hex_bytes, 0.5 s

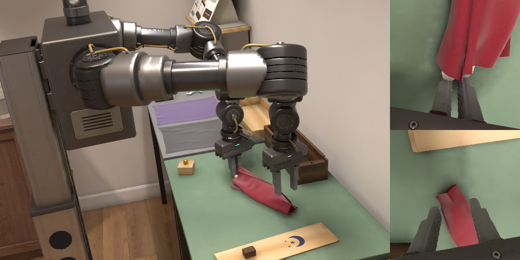R 179 662 1063, 0 100 0, -92 0 -40, 40. L 58 734 1296, 3 100 -4, -85 0 -53, 9. Base. Camera 749, -4 40 91, 99 10 0

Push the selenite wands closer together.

800800800800800800A3F8787FE7FA7F5BD97FFE9A800800800
